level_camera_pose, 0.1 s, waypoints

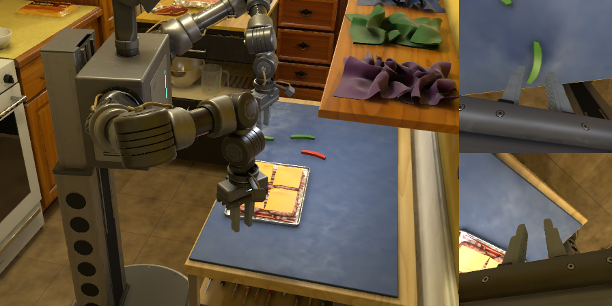R 37 802 1036, 0 100 0, -82 0 -58, 26. L 119 855 1631, 0 100 0, -58 0 -81, 32. Base. Camera 916, 1 51 86, 100 -1 0
R509701509500600500418500442026 L530714658500600500442500419032 B500500500

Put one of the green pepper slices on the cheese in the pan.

L530720658500600499442500418031
